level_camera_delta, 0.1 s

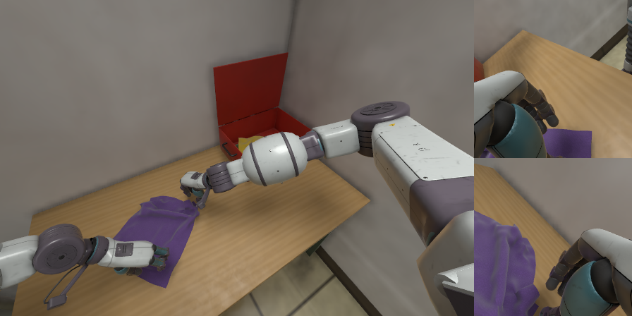R -179 649 427, -11 99 8, -81 -14 56, 26, tips 22 35 153, 30 81 154, 6 82 154. L -279 653 163, 0 100 1, -96 0 -29, 45, tips 22 -25 153, 30 -91 154, 6 -91 155. Base. Head -12 45. Camera 1545, 0 71 71, 100 0 0

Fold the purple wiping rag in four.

R495507506502498502492t500501500i500498500m500498500 L500507500499518500499t500499500i500500500m500500500 B500500500
